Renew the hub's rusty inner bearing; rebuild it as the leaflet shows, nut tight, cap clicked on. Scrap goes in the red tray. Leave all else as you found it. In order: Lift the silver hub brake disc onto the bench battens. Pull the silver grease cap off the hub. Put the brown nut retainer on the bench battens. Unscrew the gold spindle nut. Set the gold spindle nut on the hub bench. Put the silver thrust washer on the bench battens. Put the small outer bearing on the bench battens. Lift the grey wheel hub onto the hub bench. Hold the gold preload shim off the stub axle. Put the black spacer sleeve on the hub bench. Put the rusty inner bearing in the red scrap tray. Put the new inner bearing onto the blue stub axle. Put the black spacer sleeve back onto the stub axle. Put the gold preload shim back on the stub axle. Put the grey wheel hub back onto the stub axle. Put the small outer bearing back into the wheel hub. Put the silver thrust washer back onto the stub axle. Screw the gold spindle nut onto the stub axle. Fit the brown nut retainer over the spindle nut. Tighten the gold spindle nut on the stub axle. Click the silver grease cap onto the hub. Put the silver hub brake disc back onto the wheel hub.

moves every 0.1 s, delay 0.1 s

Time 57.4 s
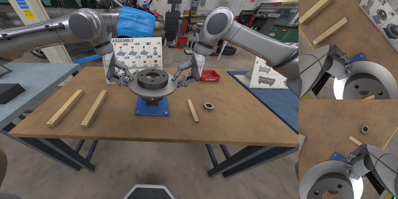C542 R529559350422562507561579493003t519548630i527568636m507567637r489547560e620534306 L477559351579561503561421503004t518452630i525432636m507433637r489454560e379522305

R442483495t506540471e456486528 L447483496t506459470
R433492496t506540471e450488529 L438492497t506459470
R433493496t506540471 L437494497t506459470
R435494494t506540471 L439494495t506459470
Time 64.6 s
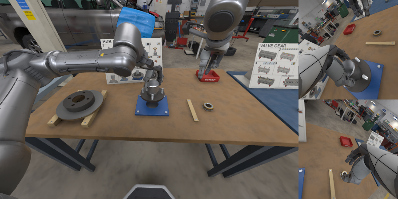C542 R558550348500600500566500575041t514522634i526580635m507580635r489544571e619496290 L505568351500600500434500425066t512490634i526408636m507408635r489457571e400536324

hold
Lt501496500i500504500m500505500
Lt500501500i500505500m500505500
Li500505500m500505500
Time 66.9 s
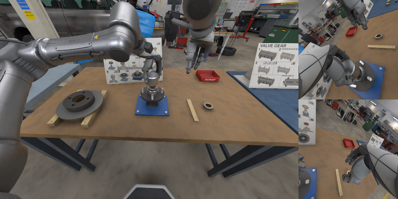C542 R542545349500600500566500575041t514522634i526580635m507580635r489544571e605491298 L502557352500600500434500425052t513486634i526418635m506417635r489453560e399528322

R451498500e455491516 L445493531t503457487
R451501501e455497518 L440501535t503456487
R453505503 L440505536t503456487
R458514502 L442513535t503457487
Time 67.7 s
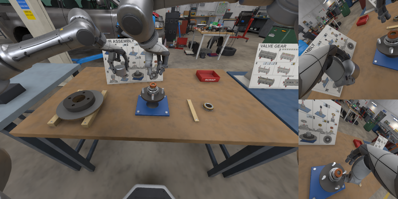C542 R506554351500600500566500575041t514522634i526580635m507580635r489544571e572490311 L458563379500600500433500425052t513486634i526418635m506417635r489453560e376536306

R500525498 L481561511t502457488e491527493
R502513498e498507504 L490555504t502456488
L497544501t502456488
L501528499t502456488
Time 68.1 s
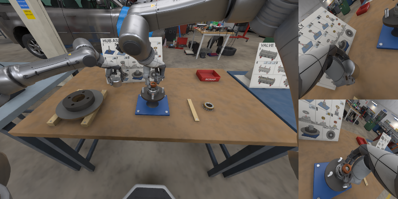C542 R505565350500600500566500575041t514522634i526580635m507580635r489544571e570494314 L449586384500600499434500425052t513486634i526418635m506417635r489453560e371546302

L501519498t502457488
L501507499t502456488
Lt501456488
Lt501456488
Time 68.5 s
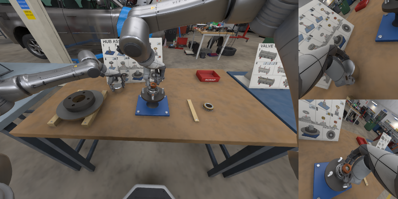C542 R505566350500600500566500575041t514522634i526580635m507580635r489544571e570494315 L448596385500600500434500425052t513486634i526418635m506417635r489453560e371551302

Lt501456488
Lt501456488
Lt501456488
L502499499t501456488
R502499499 Lt501456487
Lt501456487
Lt501456488
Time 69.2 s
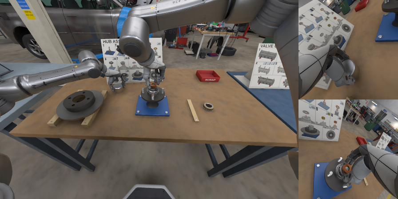C542 R505566351500600500566500575041t514522634i526580635m507580635r489544571e570494315 L449596385500600500434500425052t513486634i526418635m506417635r489453560e371551302

Lt501456488
Lt500456488
Rt500502501i500496500m500496500 Lt499477496i499512498m500512497
Rt501503501i500495500m500495500 Lt500500499i500501500m500501500
Rt501504501i500495500m500495500 Lt500501500i500499500m500499500
Rt501505500i500495500m500495500
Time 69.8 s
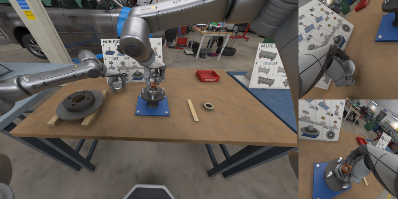C542 R505566351500600500566500575035t514524634i526576635m507576635r489544571e570494315 L449596385500600500434500425055t512489633i526418635m506417636r489453560e371551302

Rt501505500i500495500m500495500 Lt500499500i500499500m500499500
Rt500501500i500495500m500495500 Lt500499500i500499500m500499500
Ri500494500m500499500 Lt500503500i500495500m500495500
Rt501508498i499497499m500497498 Lt499504500i500492500m500492500r500502505
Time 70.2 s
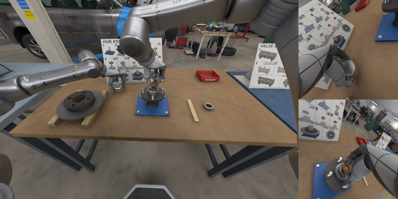C542 R505566351500600500566500575029t514526635i526571636m507571636r489544571e570494315 L449596385500600500434500425058t512490634i526416635m506415636r489453560e371551302

Rt502516496i499496498m499495497r500500497 Li500492500r500503507
Rt502521494i499494497m499492497 Lt500501500i500496500r500503507
Rt502519495i499492498r500500497 Lt500498500r500501506
Rt501518496r500500497 Lm501500500
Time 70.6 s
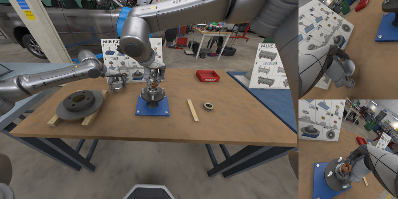C542 R505566351500600500566500575026t515529634i526571635m506571635r489544568e570494315 L449596385500600500434500425069t512493634i526408635m506408636r489457568e371551302

Rt501517495r500500497 L501494499r500500503
Rt501517495r500500497 L501485499
Rt501518495r500501497 L501479499
Rt501518495r500501497 L501477499
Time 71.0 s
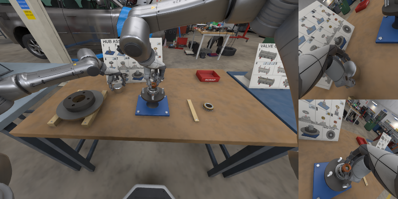C542 R505566351500600500566500575026t515529634i526571635m506571635r489544565e570494315 L449592385500600500434500425067t512491634i526408635m507408636r489457571e371550302

Rt501517495r500501497 L501482499
Rt501517495
Rt501517495r500501498
Rt501517496
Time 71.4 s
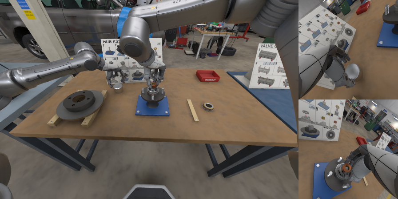C542 R505566351500600500566500575026t515529634i526571635m506571635r489545561e570494315 L449587385500600500434500425067t512491634i526408635m507408636r489457571e371547302

Rt501518496r500501499
Rt501518496 Li499499500m500501500
Rt501518495 Lt499504501i497494501m499513496
Rt500518495 Lt498511501i494486501m498533480
Rt500518495 Lt497516500i493483499m499539460
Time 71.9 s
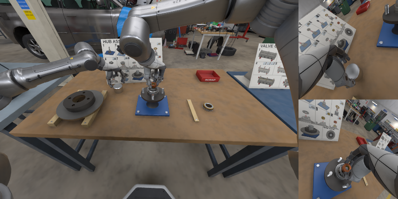C542 R505566351500600500566500575026t515529634i526571635m506571635r489546560e570494315 L449587385500600500434500425067t512492634i525406636m507411635r489457571e371547303

Rt500518495 Lt498514499i494487498m501529457
Rt500518495 Lt499508498i496494498m501513470
Rt500517495
Rt500517495 Lm500502493
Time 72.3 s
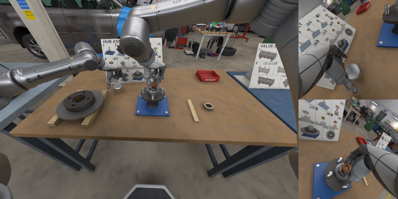C542 R505566351500600500566500575026t515529634i526571635m506571635r489546560e570494315 L449587385500600500434500425072t509509633i517389635m506452589r489457571e371547303

Rt500518495 Lt500501500m500500495
R501495499t500518495 L501495499t501494501i500504501
R501487499t500518495 L501490499t502490501i500507501
R505479498500502500500t500517495 L502480499t502487501i500510501
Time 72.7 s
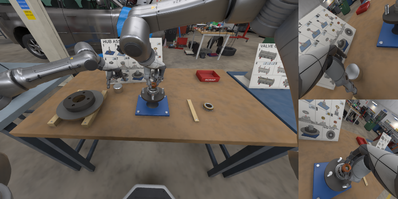C542 R505565351500600500566500575026t515529634i526571635m506571635r489546560e570494314 L449587385500600500434500425072t509509633i516389635m506453581r489457571e371546302

R513475497500505500500t500517495i498491497 L503468498t502489500i500510500
R529479494500510500500t500517495e517489489 L507459495t502490500i500510500
R547489490500517500500t499517495e526484482 L511455492500499500500t502490500i500510500
R560498488500521500500t499517496e532486480 L518458489500498500500t502489500i500510500
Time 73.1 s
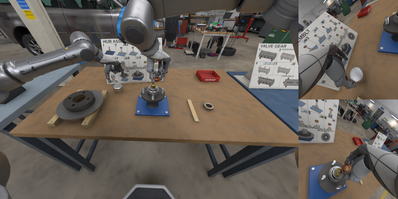C542 R511557350500600500572500570026t515529634i525571635m506571635r489546560e575490311 L450575384500600500434500425050t511494634i516402636m506453581r489457571e373541303

R564503488500523500500t499517496e533488479 L525462485500498500500t502489500i500511500
R563511488500523499500t499517496e534496484 L531470481500498500500t502490500i500511500
R560520488499522499500t499517496i499492498e534507490 L535478478500497500500t502492500i500511500
R555531489499520499500t499518495e532516497 L538487476499496500500t500501500i500502500
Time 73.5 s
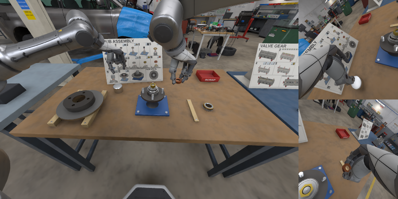C542 R536558345499600501590500544026t515528634i525571635m506571635r489546560e589485302 L459560379500600500436501423030t513481634i516416636m506453581r489457571e376534306

R548542491499518499500t499518495e526521503 L540493475499496500500t500495499i500508499m500500498r500500498
R537551493500514499500t499517495e518524509 L541496475500497500500t500502500i500503500m501500500r501500500
R525557494500509499500t499517495e510528515 L541498475500497500500t500498500
R515553496500505499500t498517495e503527518 L540499475500497500500i500501500m500500501r500500501
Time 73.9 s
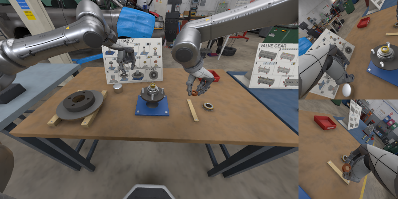C542 R554572342500600500598500522026t515529634i525571635m506571635r489546560e601492302 L473556370500600500440500420023t514477634i517423635m506453579r489457570e382530311

R507544497500503500500t498517495e498523517 L540499475500497500500t501491499i501509498m500500498r500500499
R502532498t498517495 L540499474500497500500t500498500i499500500m499500500r499500500
R500521498t498517495 L540500473500496500500t500497500i500503500
R500511499t498517495 L536505476500497500500t500502501i499495501r500500501
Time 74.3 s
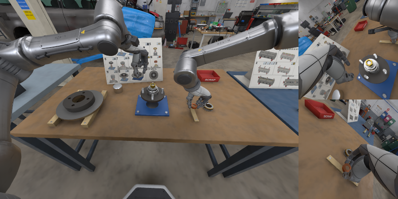C542 R559594341500600500599500515026t515529634i525571635m506571635r489546560e601501308 L492556358500600500444500417015t515472633i517429635m507453579r489457571e393528318

R500505499t498517496 L528515482500498500500
Rt498517496 L517521488
Rt498517495m501493497 L507522495
Rt498517495 L501516498
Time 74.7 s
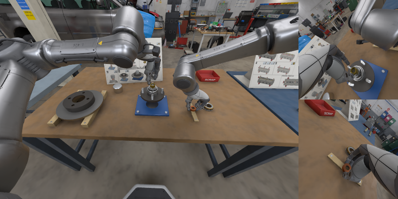C542 R559598341500600500599500515026t515529634i525571635m506571635r489546560e600503310 L504561351499600500447500415020t514474634i516424636m506453580r489457571e403529324

Rt497517495
Rt497517496
Rt497517496m499493498
Rt497517496 L500499499500499500500
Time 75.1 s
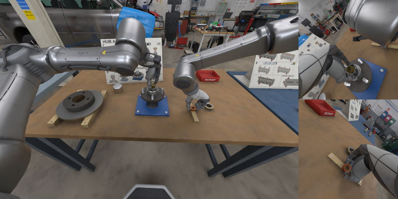C542 R559598341500600500599500515026t515529634i525571635m508571635r489546560e601503309 L505566351500600500447500415020t514474634i516424636m506453580r489457571e403532324

R500499499t497517495
Rt497517495
Rt497517495m500492497
Rt497517495
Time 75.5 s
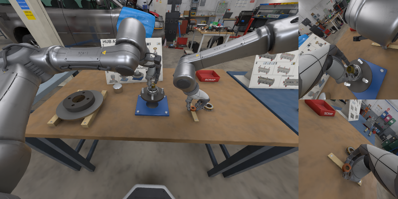C542 R559598341500600500599500515026t515529634i525571635m507571635r489546560e601503309 L505566351500600500448500415020t514474634i516424636m506453580r489457571e403532325

R499499499t497516495 L499499499
Rt497517495
Rt497517495
Rt497517495
Rt497517495
